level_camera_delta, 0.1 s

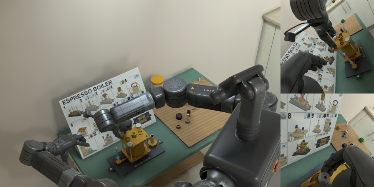R -150 1123 1009, 2 100 3, 48 -4 88, 17, tips 15 31 124, 23 63 125, 6 64 125, -10 43 56, -22 42 51. L -319 1072 856, 19 96 21, -61 28 -74, 96, tips 15 12 123, 21 -106 124, 4 -106 125, -13 -107 122, -28 -104 102. Base. Camera 1281, -4 66 75, 100 6 0

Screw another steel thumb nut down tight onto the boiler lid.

R499500500500492500499t500499500i500501500m500501500r500500500l500500500 L500500500 B500500500
